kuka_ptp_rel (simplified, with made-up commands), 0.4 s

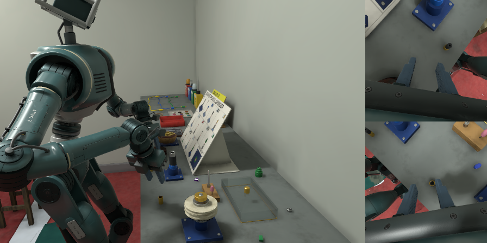R joints -17 64 -4 135 -113 68 -21, 313 -242 896, 22 39 -89, 87 -49 -1, 36. L joints 7 42 -47 135 -147 73 2, 295 80 853, 25 -44 -86, -87 -50 0, 41. Torso joints 440. Base. Camera 356 -1069 1320, 6 96 -28, 100 -7 -3

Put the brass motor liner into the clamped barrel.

R: PTP_REL {A1 -1.98, A2 -0.36, A3 -0.48, A4 -2.60, A5 -0.98, A6 -2.07, A7 -2.85}
L: PTP_REL {A1 -0.05, A2 0.00, A3 -0.03, A4 0.00, A5 -0.09, A6 -0.03, A7 0.01}
